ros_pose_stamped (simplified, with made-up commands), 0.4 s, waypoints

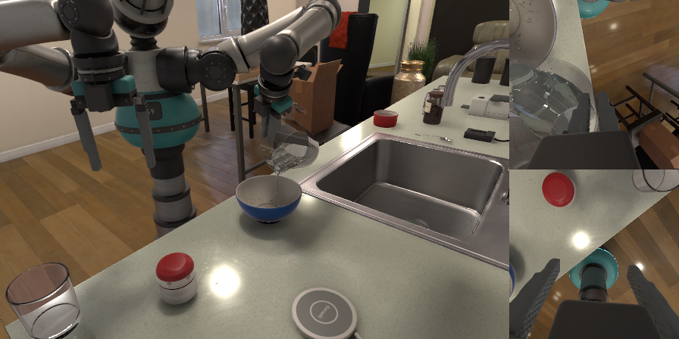R 400 33 212, 0 0 -100, 0 -100 0, 80. L 166 299 158, -49 -5 -87, -67 -61 42, 9. Camera 909 235 437, -89 3 -45, 6 100 -4
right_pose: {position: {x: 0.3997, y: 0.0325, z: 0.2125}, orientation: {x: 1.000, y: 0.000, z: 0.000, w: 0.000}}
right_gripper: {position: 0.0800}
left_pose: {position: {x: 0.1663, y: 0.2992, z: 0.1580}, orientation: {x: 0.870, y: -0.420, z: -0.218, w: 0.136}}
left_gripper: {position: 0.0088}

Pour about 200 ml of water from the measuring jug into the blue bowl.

right_pose: {position: {x: 0.3993, y: 0.0323, z: 0.2126}, orientation: {x: 1.000, y: 0.000, z: 0.000, w: 0.000}}
left_pose: {position: {x: 0.1688, y: 0.2976, z: 0.1605}, orientation: {x: 0.868, y: -0.417, z: -0.232, w: 0.134}}
left_gripper: {position: 0.0005}
